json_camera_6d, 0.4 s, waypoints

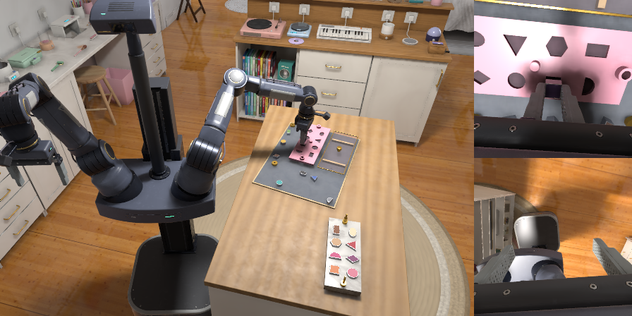R -524 61 1021, 1 76 65, -100 2 0, 110. L 299 -84 1707, 2 76 65, -42 59 -69, 21. Base. Camera 1983, -1 -76 -65
{"right": {"position": [-0.524, 0.061, 1.021], "rotation": [0.018, 0.647, -0.762, -1.000, 0.023, -0.005], "gripper": 0.110}, "left": {"position": [0.299, -0.084, 1.707], "rotation": [0.905, 0.263, -0.334, -0.425, 0.590, -0.687], "gripper": 0.021}, "base": [0.000, 0.000, 0.000]}

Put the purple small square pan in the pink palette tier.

{"right": {"position": [-0.524, 0.061, 1.020], "rotation": [0.018, 0.647, -0.762, -1.000, 0.023, -0.004], "gripper": 0.110}, "left": {"position": [0.299, -0.074, 1.716], "rotation": [0.906, 0.264, -0.332, -0.424, 0.590, -0.687], "gripper": 0.000}, "base": [0.000, 0.000, 0.000]}
